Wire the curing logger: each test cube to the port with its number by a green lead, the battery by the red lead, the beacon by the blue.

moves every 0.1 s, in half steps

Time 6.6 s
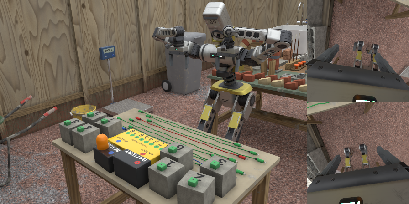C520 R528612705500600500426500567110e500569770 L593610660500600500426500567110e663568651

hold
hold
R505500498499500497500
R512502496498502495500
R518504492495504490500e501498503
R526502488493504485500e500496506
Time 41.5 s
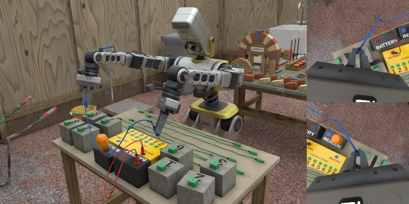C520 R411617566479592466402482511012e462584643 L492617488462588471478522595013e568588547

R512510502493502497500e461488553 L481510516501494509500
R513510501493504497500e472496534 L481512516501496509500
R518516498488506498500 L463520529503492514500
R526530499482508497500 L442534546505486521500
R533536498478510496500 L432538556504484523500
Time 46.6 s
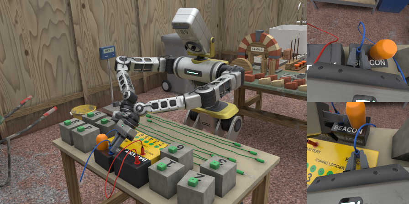C520 R444662566474571434407500537012e444596667 L441658531439570463449500586013e546611558

hold
L500500500500500500500
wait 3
R499504502502500501510 L500502500500500500510
R499504502502500501507 L500502500500500500507
R500502500
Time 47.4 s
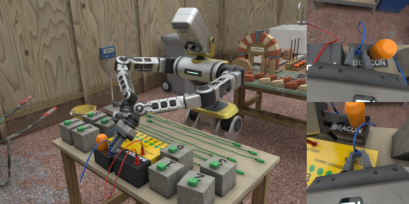C520 R444662567474571435407500537019e444595667 L441658531438570463449500586021e546611558

hold
R504490506500500500495 L507490503501500498496
R512470526502498501500 L529470515500502496500
R517450545507494503506 L546450526497508492505
R521440553514488508500 L553442529493514485500
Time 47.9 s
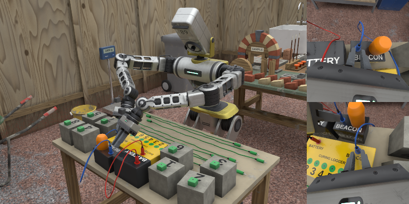C520 R446656572474572436406498535020e443591672 L446652534440571464451503587020e551607553

R516444555519482512500 L555448525490520477500
R506456552523480513500 L556462517488524474500
R497470548525480512500e510458525 L557474509488524474503
R491478546527480512500e510462523 L557482502489522472500
R489480547525478512504 L558486500489522472500e527468491
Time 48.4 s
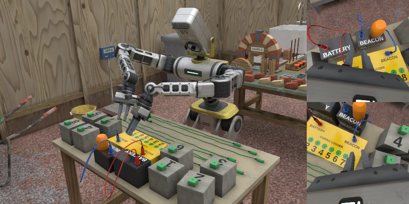C520 R447645586476582448403481515020e445578681 L462642538450580467472521594024e561597549

R487484546525478512500 L558488500488524474500
R485486546525480512500 L561488497488524474504
R485486546525480512500 L562490495488522474500
R483486545525480514503 L560492495488522474500
R483488545525480514500 L559494497488524474500
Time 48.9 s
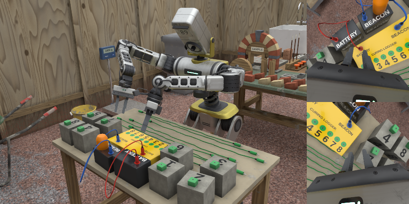C520 R444641597476589462405471492027e446574688 L477639538462587467498535594028e570591546

R483490545525480512500 L560496495488524474503
R483494545525480512500e506486513 L560498495489522472500
R484496543525480514500e507486511 L559498497489522472500
R484498541525478514500e505490510 L556500498488522474500
R484500541525480512503e503494510 L556504498488522474500
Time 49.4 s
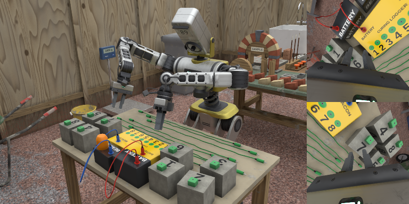C520 R439639610469593479414464463027e447572692 L495638536478591464531542586031e578588545

R485500539524480511500e496506509 L555506497488522474500
R487502540525480514500e494512511 L553506496488522474503
R487506540525480514500 L552508498488522474500
R488510538525480512500 L553510501488522474500
R487510536525480512500e496510505 L551510500488524474500e519488501
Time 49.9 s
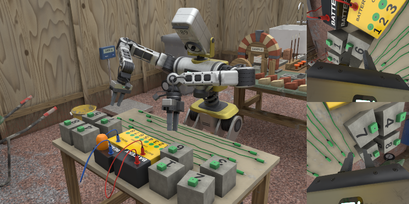C520 R435640621461592494428466440030e446573694 L510640536492590457558540571034e585586544

R487512534523480513500e492518505 L549512499488524474500
R489514534523480513500e493514506 L549514499488522474500
R489516534525480512500e494512504 L549516501488522474500
R489520534525480512500e493518502 L547520501488522474500
R490524533525480512500e494514500 L545522500488522474500
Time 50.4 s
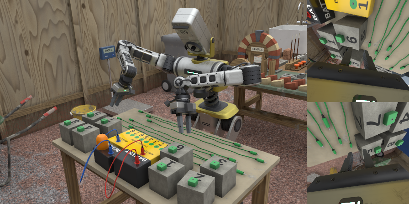C520 R431644631450586506446475420030e444577695 L523644536503585447581529551034e590585544

R491526531525480514500e494512498 L542524501488522474500
R491530529525480514500e491522496 L540530500488522474500
R489536528524480511500e491526496 L540538500488522474500
R491544524524480511500e490528492 L536544501488522474500
R492550521523482513500e488538487 L530550501488522476500
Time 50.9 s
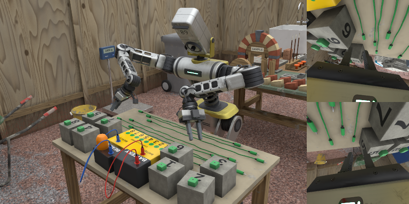C520 R429653639438577515465490407030e442583694 L534653536510577437595512530034e591587543

R494554515519484512500e488540481 L522556500489520479500
R496554509516486508500 L513556499492516482500
R499546504511490504500 L506546500496510488500
R498524499e497518490 L502526501498504495500
R500506500
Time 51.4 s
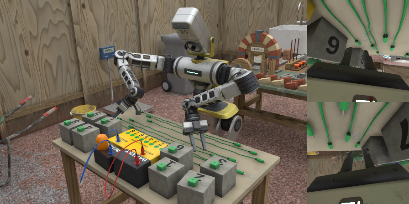C520 R428666641432571517476500403030e440591689 L538666536512571430599500517034e586592542

R501500503500500500500 L500498500500500500500
hold
hold
R470510506e496522522 L500500500
R442522512e494534538
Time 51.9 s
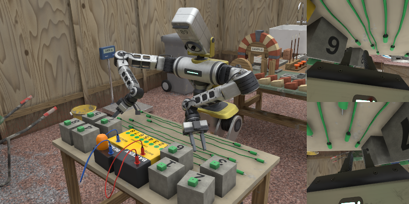C520 R425666642431571517476500403030e440593691 L538665536512571430599500517034e586592542

R439534515500498500500e496540539
R453536512e498534523
R474536507e498526510
R491534501e499528497
R498528499e499524497
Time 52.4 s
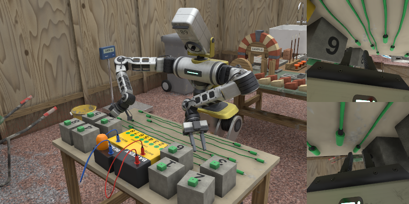C520 R415676644431571517476500403030e439602697 L538666536512571430599500517034e586592542

R500516500e499518502
R502508501
R500504500
hold
R500500500500500500469
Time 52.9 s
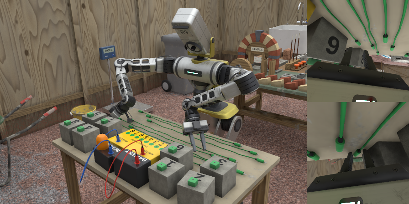C520 R415678644431571517476500403030e439605697 L538665536512571430599500517034e586592542

hold
hold
hold
R507502498
R521502495
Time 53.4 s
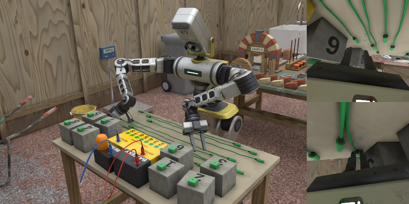C520 R416678644431570517476500403013e439605697 L538665536512571430599500517034e586592542

R524502494
hold
hold
hold
L500512472
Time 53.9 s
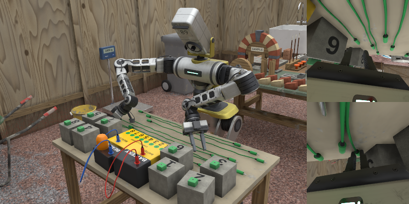C520 R418678643431570517477500403013e439605695 L538666536512571430599500517034e586592542

L502526445500498500500
L503536446e522526493
L502538460e517536494
L501538479e506534496
L500532494e499528497
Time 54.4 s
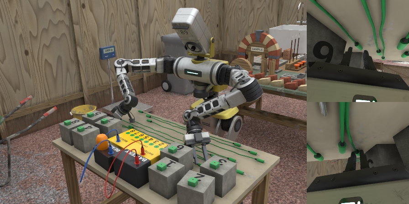C520 R418678643431570517477500403013e439605695 L538676525513571431598500518034e589599541

L498524499e501528498
L500518500e503522499
Le504514500
L500502500
hold
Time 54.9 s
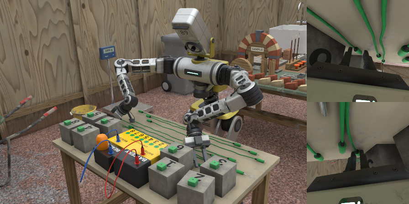C520 R418678643431570517477500403013e439605695 L538678525513571430598500518034e590604541

L500502500500500500466
hold
hold
hold
hold
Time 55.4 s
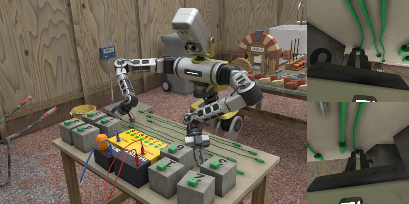C520 R418678643431570516477500403013e439605695 L538678525513570430598500518013e590604541

hold
R503472497498502499500 L497476501502498501500
R505440491496506499500 L492444503503494503500
R504414489493510497500 L489414507503488508500
R505404487491516495500 L487402506505482510500
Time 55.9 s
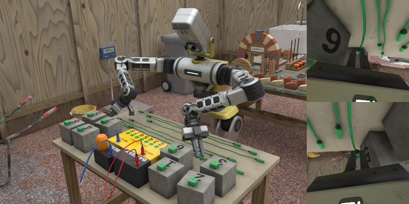C520 R419664642433573517471496404012e439601697 L537664526514573433597504524013e592599541

R505398487488522493500e504456506 L488400504505476515500e509452505
R503400486483524494500e506458502 L489402502504472517500
R501410487483526494500e506462502 L487408501506470517500
R497420486483526494500 L483420500508470518500
R494430483483526494500 L481432495506470519500
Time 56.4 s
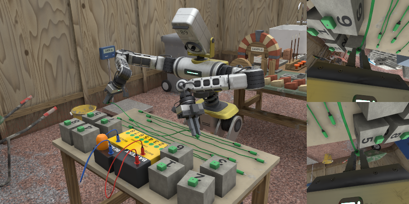C520 R419639638443580520449485415013e440591698 L532640526518579442585517550013e593588543

R490440481481526493500 L479440492506470519500e486470508
R487450478482526491500 L478448492506470519500e483464511
R485454477482526491500 L474454490506472519500e481472510
R483460477483526494500e505478481 L473460488506472519500e480484507
R481464478483526494500e507472481 L473464486507470520500e479488505
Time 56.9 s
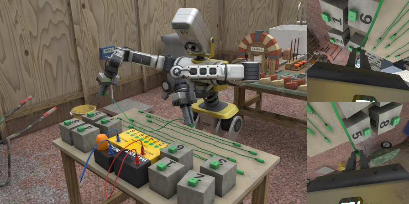C520 R416626632455587519428477434013e441585694 L526626523519586452563527573013e588581545

R481466476481526493500e507476481 L473468486507470520500
R479468475481526493500 L471470485506470517500
R478472474483526494500 L469472486506470517500
R478474473483526494500 L469474486506470519500
R478476473481526493500 L470476484506472519500
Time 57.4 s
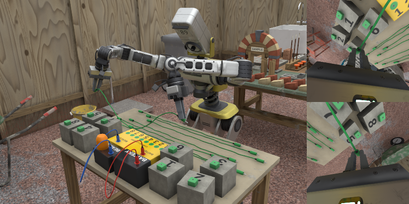C520 R410618624466593514413474459013e443581687 L518618519515592463534530589013e581579547

R480476473481526493500 L467476485506472519500
R481478471481526493500 L463478490506470519500
R481480471483526494500 L462478492506470519500
R482482470483526494500 L461480496507470520500
R486482469481526493500 L459482502507470520500
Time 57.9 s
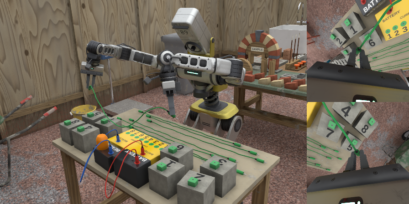C520 R405612616475597505404476487013e445580678 L507612517507596472502527596013e572578549

R488484470481526493500 L457486505506472519500
R489486468481526493500 L453488510506472519500
R491490467483526494500 L451492516506470519500
R496494464483524494500 L447494523506470519500e466496517
R501498464481526493500 L441496531507470520500e464494521
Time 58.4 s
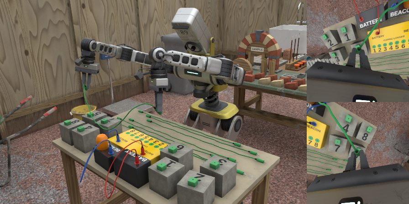C520 R403609607482598494403483515013e447580670 L493610522496598479470519593013e562578553

R503500463481526493500 L438498541507470520500e467498520
R504504461481526493500 L435504548506472519500e468502518
R507510458481526493500 L434510556506472519500
R506514455478524496500 L437516564504472523500
R503512452475522499500 L445520567499474525500
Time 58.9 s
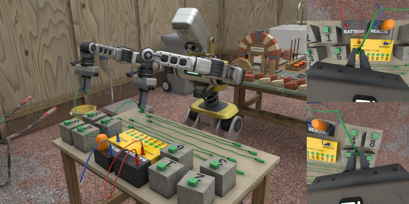C520 R404612596484597479409494540013e448582665 L476612537482596480443507582013e554579558

R497516452471518502500 L463524569494480528500
R489518451468514505500 L481526572491484531500
R481520454466508511500 L502532569486490531500
R478520457466502515500 L520538565480496529500
R476528461468500518500 L527552559479498526500
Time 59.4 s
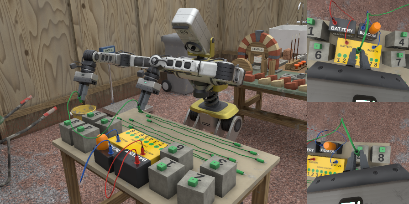C520 R400617583474584453413500549013e444589671 L475621555459584464434501575013e564581551

R479536466470500517500 L525566552480500525500
R483546477475500514500 L518582537484502520500
R490552486481500512500e488532532 L510590519487500517500
R496554494486498508500 L503588508491500512500
R498552499492498503500 L499578502493500506500
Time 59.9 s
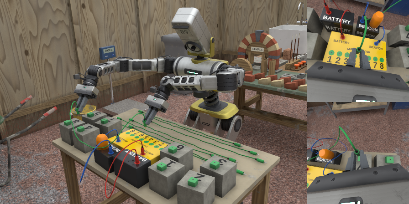C520 R397630578466571438413500548013e440599679 L478644562447571454435500576013e566591547

R500548500497500503500 L498564499497500503500
R500538500 L500548500e494520500
R500522500 L502526501499500502500e498510499
R499506502498500499500 L500508500
R500500500
